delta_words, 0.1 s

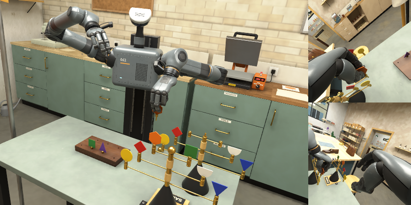R -181 177 996, 39 85 -35, 16 -44 -88, 46, tips 17 16 123, 26 78 124, 6 78 124, -13 40 67. L 47 357 896, 0 100 0, 44 0 90, 0, tips 17 -39 123, 24 -55 124, 6 -52 124, -13 -42 57. Camera 645, 3 35 94, 100 -10 0

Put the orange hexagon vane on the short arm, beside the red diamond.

R right 0 tipaway 0 open 1t500499500i500500500m500500500r500500499 L right 43 up 19 near 24 tipaway 0t501491497i500504499m500504498r500500500
